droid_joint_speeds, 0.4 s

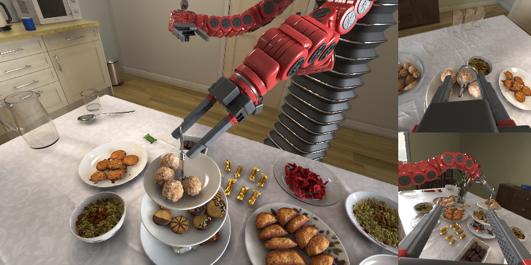R joints 59 18 -31 8 57 -34 98, 621 19 1136, -3 100 -7, 100 3 3, 80. L joints 3 20 23 13 47 -24 -10, 790 468 1050, 78 7 -62, 26 -94 21, 44. Torso joints 713. Camera 873 760 1298, -28 -75 -59, -94 34 3

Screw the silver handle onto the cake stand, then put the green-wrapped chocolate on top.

[0.01, 0.00, 0.00, 0.00, -0.01, 0.00, 0.00, 0.00, -0.19, 0.39, -0.17, -0.31, -1.48, -0.03, 0.70, 0.45, 0.000]
